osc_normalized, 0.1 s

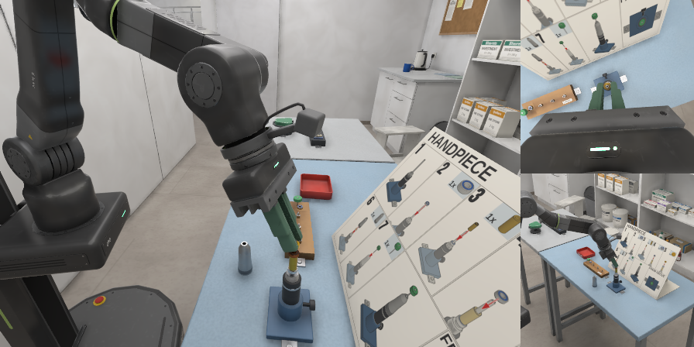R 570 -386 1009, 37 -22 -90, -52 -86 0, 13. Camera 486 -666 1254, 13 88 -45, 99 -15 0

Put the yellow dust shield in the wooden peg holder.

[0.005, 0.004, 0.048, 0.000, 0.000, 0.000, 1.00]
